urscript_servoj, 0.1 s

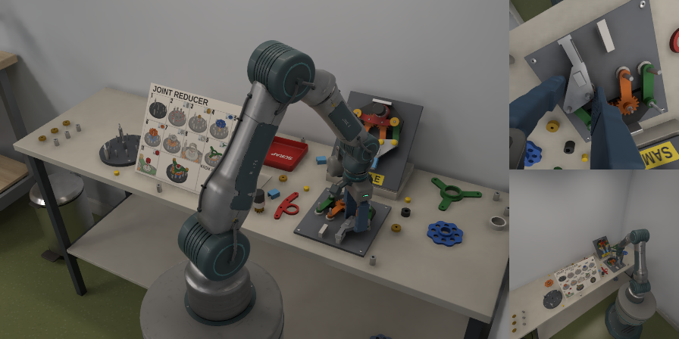R joints 12 24 121 6 35 14, 479 -79 893, 2 5 -100, 50 86 6, 47. Torso joints 143. Base. Camera -538 -680 1911, 59 56 -59, 66 -75 -5
servoj([0.2045, 0.4156, 2.1078, 0.0994, 0.6046, 0.2401])
rq_move(122)
set_torso([0.143])
set_base([0.000, 0.000, 0.0000])

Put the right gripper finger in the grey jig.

servoj([0.1975, 0.3689, 2.0937, 0.0920, 0.6636, 0.2563])
set_base([0.000, 0.000, 0.0001])
